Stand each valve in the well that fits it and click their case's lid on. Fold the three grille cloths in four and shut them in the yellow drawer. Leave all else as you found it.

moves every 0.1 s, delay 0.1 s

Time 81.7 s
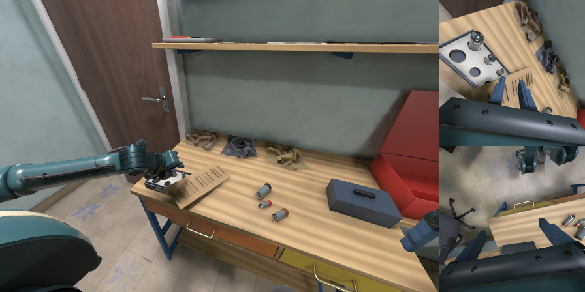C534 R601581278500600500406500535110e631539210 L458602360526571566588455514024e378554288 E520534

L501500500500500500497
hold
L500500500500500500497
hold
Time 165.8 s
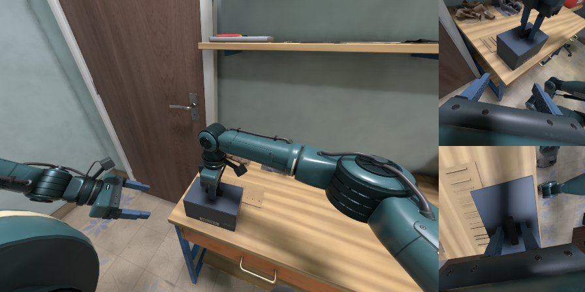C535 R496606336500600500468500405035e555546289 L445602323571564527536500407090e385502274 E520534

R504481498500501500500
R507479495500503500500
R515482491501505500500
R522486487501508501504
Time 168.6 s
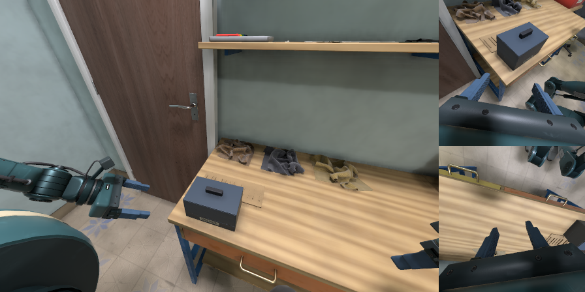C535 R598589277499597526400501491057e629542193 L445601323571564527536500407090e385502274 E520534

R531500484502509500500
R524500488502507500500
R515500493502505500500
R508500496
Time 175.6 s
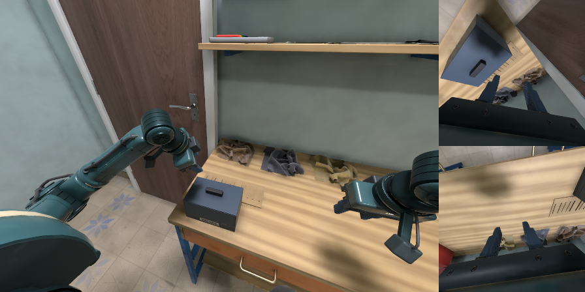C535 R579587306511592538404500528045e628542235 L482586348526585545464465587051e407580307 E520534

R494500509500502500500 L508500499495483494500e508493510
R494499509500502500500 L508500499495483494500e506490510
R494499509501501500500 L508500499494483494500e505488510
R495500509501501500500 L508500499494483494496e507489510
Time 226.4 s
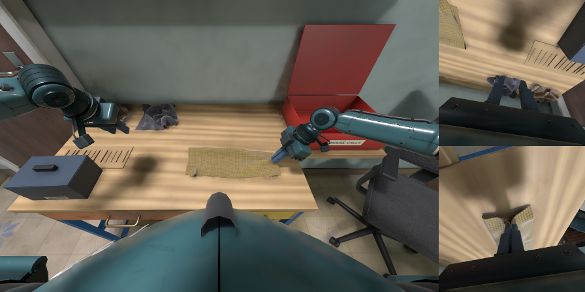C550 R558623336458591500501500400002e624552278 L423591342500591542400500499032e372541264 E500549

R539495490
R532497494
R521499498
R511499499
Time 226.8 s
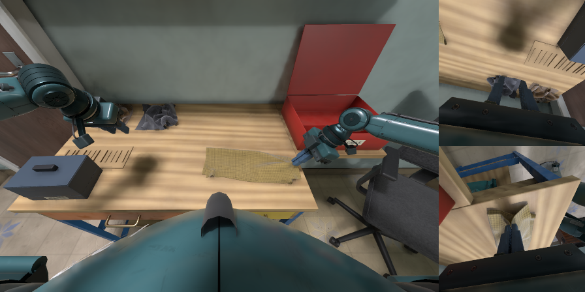C550 R572621333457591500501500400002e629550269 L423591342500591542400500499032e372541264 E500549

R504500500
hold
hold
hold
R502494499
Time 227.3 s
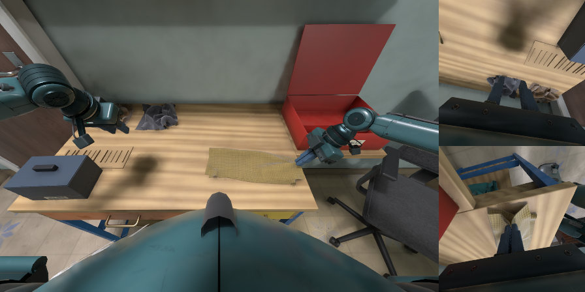C550 R573621333458591500501500400002e629550269 L423591342500591542400500499032e372541264 E500549

R506488497
R514481495
R521479494
R528481494
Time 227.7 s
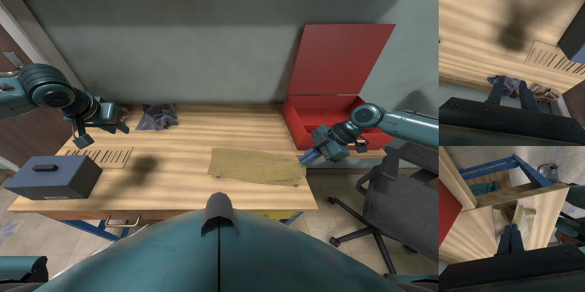C550 R578615331458591500501500400002e632548264 L423591342500591542400500499032e372541264 E500549

R532487495
R527493497
R518497498
R509499499
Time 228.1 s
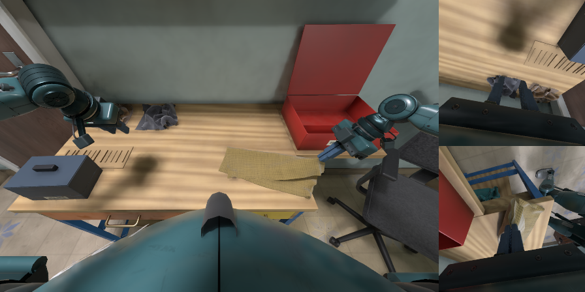C550 R589610329457590500501500400002e634547259 L423591342500591542400500499032e372541264 E500549

R503500500
hold
hold
hold
L503501500
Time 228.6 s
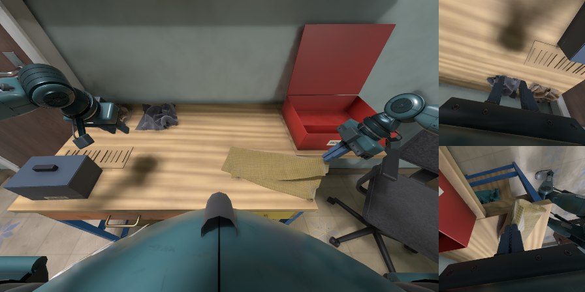C550 R591610329458591500501500400002e634547258 L423591342500591542400500499032e372541264 E500549

L507502499
L515504496
L524507494e506496513
L535510492e510497522
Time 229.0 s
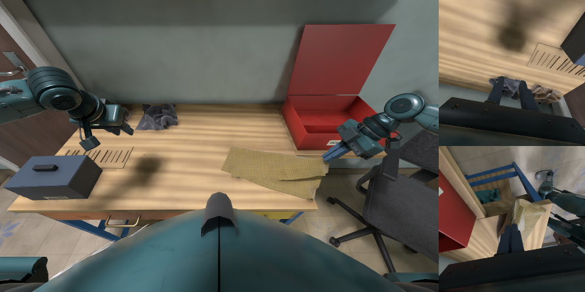C550 R591610329458591500501500400002e634547258 L429593340500591542400500499032e373541267 E500549

L542512491
L546515489
L548515489
L549515489
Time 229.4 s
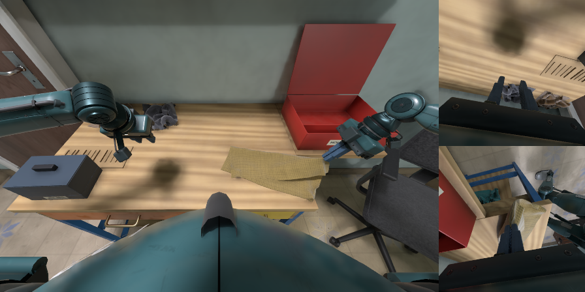C550 R591609329458591500501500400002e634547258 L449599336499591542400500499032e381542281 E500549

L549515489
L549514488e536506537
L549514488e539507535
L548515489e543510532
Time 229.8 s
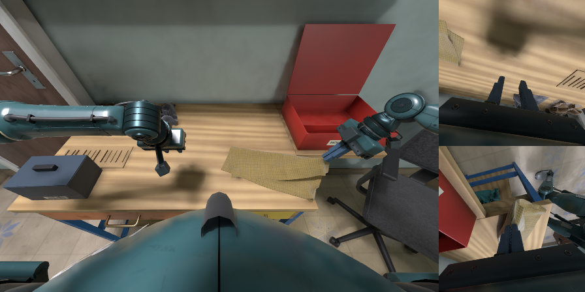C550 R591610329458591500501500400002e634546258 L470605331499591542400500499032e397545298 E500549

L548516489e546512529
Re500499501 L549516490
L548516491
L548516493
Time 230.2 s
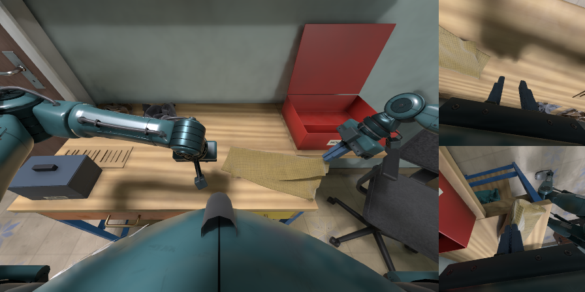C550 R591609329458591500501500400002e634546258 L491612327499591542400500498032e417550309 E500549

L548518493
L547518494
L544517495
L537514496e538509501
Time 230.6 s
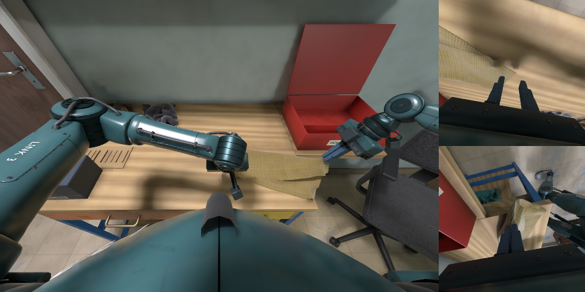C550 R591610329458591500501500400002e634546258 L511620324499591542400500498032e438559312 E500549

L528511497
L518507498
L510503498
L504501499
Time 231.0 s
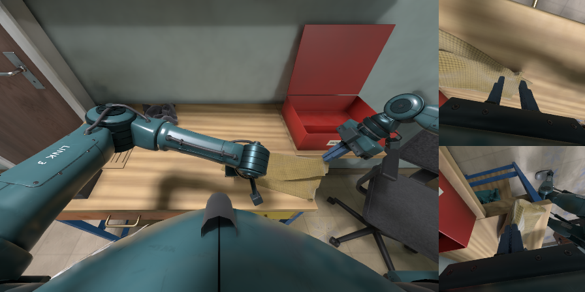C550 R591610329458591500501500400002e633546259 L520624323499591542400500499032e447561312 E500549

hold
hold
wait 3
L499499501
hold
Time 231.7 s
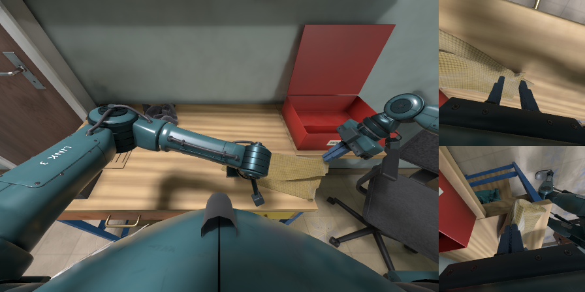C550 R591610329458591500501500400002e634546258 L520624323500591542400500499032e447561312 E500549

hold
hold
L499507503
L498514507
L498517508
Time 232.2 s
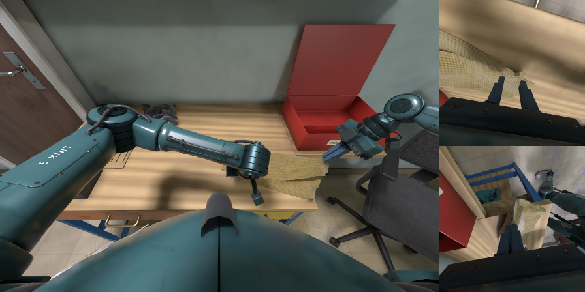C550 R591610329458591500501500400002e634546259 L520625324499591542400500499032e447562312 E500549

L499516507
L499510504
hold
L500500500500500500497
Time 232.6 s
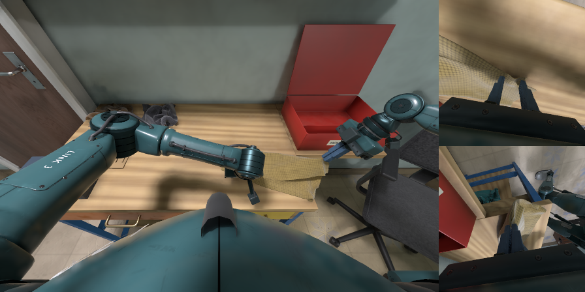C550 R591610329458591500501500400002e634546258 L519631327499591542400500499032e447564311 E500549

hold
L500500500500500500490
hold
L500500500500500500510
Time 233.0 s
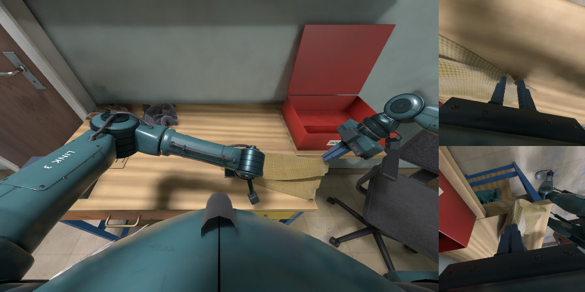C550 R591610329458591500501500400002e634546258 L519631327499591542400500499020e447564311 E500549

hold
hold
hold
hold
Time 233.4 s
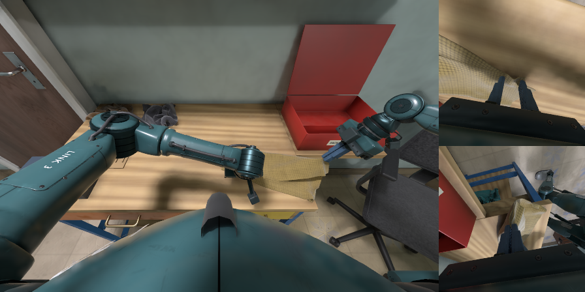C550 R591610329458591500501500400002e634546258 L519631327499591542400500499030e447564311 E500549

hold
L500500500500500500493
hold
hold
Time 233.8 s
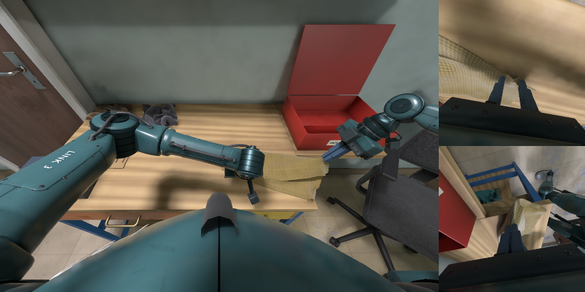C550 R591610329458591500501500400002e634546258 L519631327499591542400500499023e447564311 E500549

hold
L500501500500500500494
hold
hold
